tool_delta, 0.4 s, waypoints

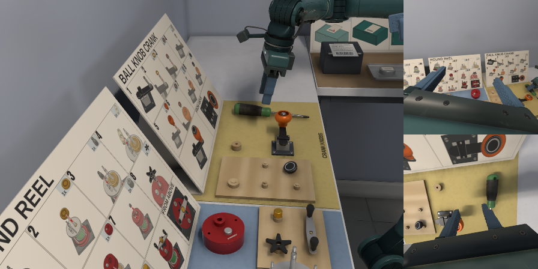R 137 451 911, -19 98 -2, 3 2 100, 50. L 212 137 429, -93 24 27, 33 24 91, 110. Camera 546, -3 52 85, 100 5 0

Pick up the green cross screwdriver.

R545573532496480524500 L500500500
